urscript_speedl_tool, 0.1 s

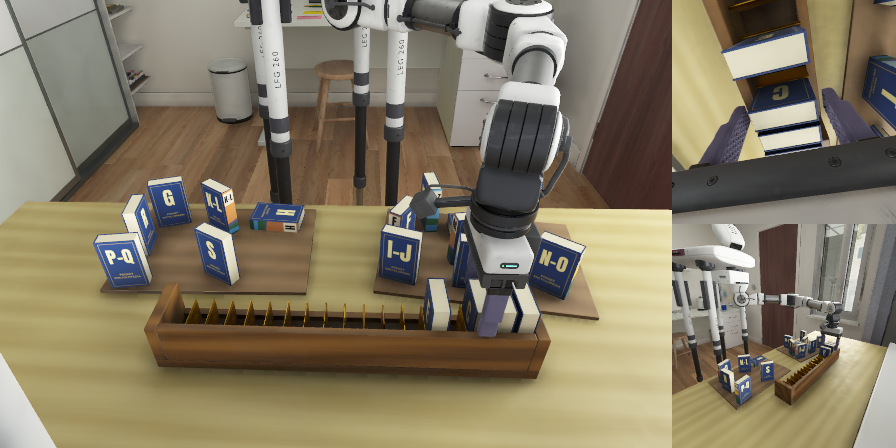R 174 420 409, -1 100 0, 5 0 100, 76. Base. Camera 1259, -1 59 81, 100 2 0

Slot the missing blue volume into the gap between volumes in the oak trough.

speedl(in_tool([-0.007, 0.018, -0.112, 0.00, 0.00, 0.00]), a=5)
rq_move(79)
set_base([0.000, 0.000, 0.00])
